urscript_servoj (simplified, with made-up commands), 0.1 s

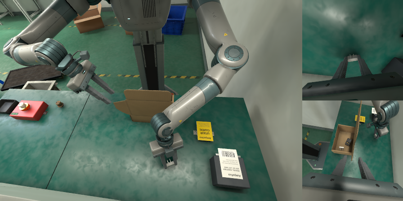R joints 59 50 -58 124 85 -79 -18, 512 -148 1042, 6 46 -88, 100 -9 1, 46. L joints 69 17 -95 71 54 -70 -98, 751 115 822, 32 11 -94, -32 95 1, 39. Torso joints 809. Base. Camera 882 89 1521, -58 -8 -81, -2 100 -8
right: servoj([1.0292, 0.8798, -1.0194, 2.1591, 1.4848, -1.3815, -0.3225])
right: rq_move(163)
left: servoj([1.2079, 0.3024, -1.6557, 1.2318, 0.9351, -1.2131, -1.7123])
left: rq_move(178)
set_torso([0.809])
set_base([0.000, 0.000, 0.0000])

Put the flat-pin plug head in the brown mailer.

right: servoj([1.0304, 0.8799, -1.0188, 2.1608, 1.4855, -1.3823, -0.3206])
left: servoj([1.2590, 0.3406, -1.6527, 1.3356, 0.9547, -1.2681, -1.6838])
left: rq_move(197)
